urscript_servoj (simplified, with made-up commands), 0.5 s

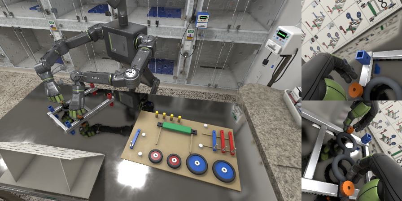R joints 74 34 -75 77 94 -58 -30, 576 -97 43, 1 4 -100, 42 91 4, 34, tips 15 22 124, 24 72 125, 6 72 125, -10 40 66, -22 39 59. L joints 79 19 -85 83 40 -94 94, 596 93 46, 4 2 -100, -85 -52 -5, 34, tips 15 -22 124, 24 -71 125, 7 -71 126, -10 -40 66, -21 -39 60. Torso joints 438. Base. Camera 870 755 725, -61 -39 -69, -54 84 1
right: servoj([1.2915, 0.5918, -1.3021, 1.3361, 1.6417, -1.0068, -0.5213])
right: rq_move(164)
right: set_thumb([0.015, 0.022, 0.124])
right: set_index([0.024, 0.072, 0.125])
right: set_middle([0.006, 0.072, 0.125])
right: set_ring([-0.010, 0.040, 0.066])
right: set_little([-0.022, 0.039, 0.059])
left: servoj([1.3781, 0.3269, -1.4812, 1.4545, 0.6905, -1.6329, 1.6467])
left: rq_move(165)
left: set_thumb([0.015, -0.022, 0.124])
left: set_index([0.024, -0.071, 0.125])
left: set_middle([0.007, -0.071, 0.126])
left: set_ring([-0.010, -0.040, 0.066])
left: set_little([-0.021, -0.039, 0.060])
set_torso([0.438])
set_base([0.000, 0.000, 0.0000])

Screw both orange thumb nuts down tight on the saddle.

right: servoj([1.2826, 0.5406, -1.2538, 1.2148, 1.7662, -1.1202, -0.8165])
right: set_thumb([0.014, 0.023, 0.124])
right: set_index([0.024, 0.071, 0.125])
right: set_little([-0.022, 0.040, 0.059])
left: servoj([1.3696, 0.2515, -1.4581, 1.3601, 0.6929, -1.7577, 1.7688])
left: rq_move(166)
left: set_thumb([0.015, -0.021, 0.124])
set_base([0.000, 0.000, -0.0003])
